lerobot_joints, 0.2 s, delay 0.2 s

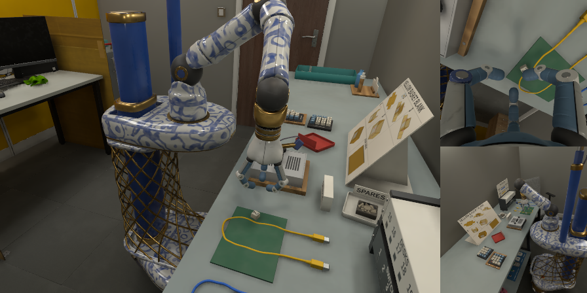R joints -4 50 -60 107 52 57 4, 404 -287 80, -1 0 -100, 10 -100 -1, 34, tips 0 -25 133, 21 12 132, -22 13 133. Torso joints 549. Base. Camera 492 -889 521, -28 83 -48, 94 33 2
{"j1.pos": -3.7, "j2.pos": 50.0, "j3.pos": -60.2, "j4.pos": 106.9, "j5.pos": 52.3, "j6.pos": 56.9, "j7.pos": 4.1, "grip.pos": 24, "thumb_x.pos": 0.0, "thumb_y.pos": -25.2, "thumb_z.pos": 133.2, "index_x.pos": 21.4, "index_y.pos": 12.1, "index_z.pos": 132.4, "middle_x.pos": -21.6, "middle_y.pos": 12.7, "middle_z.pos": 132.6, "t1.pos": 548.5, "forward.pos": 0.0, "left.pos": 0.0, "turn_left.pos": 0.0}

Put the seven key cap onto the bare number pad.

{"j1.pos": 4.2, "j2.pos": 58.6, "j3.pos": -55.9, "j4.pos": 101.9, "j5.pos": 59.9, "j6.pos": 55.0, "j7.pos": 10.5, "grip.pos": 24, "thumb_x.pos": 0.0, "thumb_y.pos": -25.2, "thumb_z.pos": 133.2, "index_x.pos": 21.7, "index_y.pos": 12.2, "index_z.pos": 132.1, "middle_x.pos": -21.6, "middle_y.pos": 12.8, "middle_z.pos": 132.6, "t1.pos": 548.3, "forward.pos": -0.1, "left.pos": -0.1, "turn_left.pos": 0.0}
